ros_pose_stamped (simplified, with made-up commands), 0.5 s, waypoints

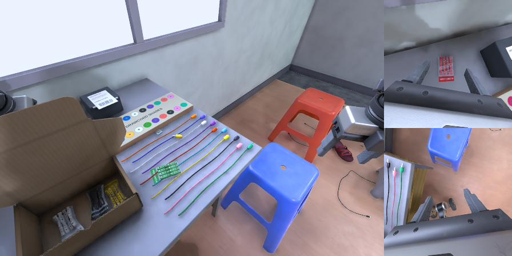R 390 -328 151, 13 -3 -99, -21 -98 0, 74. L 572 570 82, 58 17 -80, 28 -96 0, 84. Base. Head 2 43. Camera 122 4 469, 73 3 -68, 4 -100 0
right_pose: {position: {x: 0.3900, y: -0.3281, z: 0.1512}, orientation: {x: 0.992, y: -0.105, z: 0.068, w: 0.007}}
right_gripper: {position: 0.0736}
left_pose: {position: {x: 0.5724, y: 0.5696, z: 0.0819}, orientation: {x: -0.938, y: -0.135, z: -0.315, w: 0.046}}
left_gripper: {position: 0.0836}
base: {forward: 0.0000, left: 0.0000, turn_left: 0.000}
head: {pan: 0.044, tilt: 0.752}

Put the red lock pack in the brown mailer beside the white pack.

right_pose: {position: {x: 0.3902, y: -0.3281, z: 0.1511}, orientation: {x: 0.992, y: -0.105, z: 0.068, w: 0.007}}
left_pose: {position: {x: 0.5859, y: 0.5717, z: 0.0150}, orientation: {x: -0.938, y: -0.197, z: -0.279, w: 0.062}}
left_gripper: {position: 0.0796}
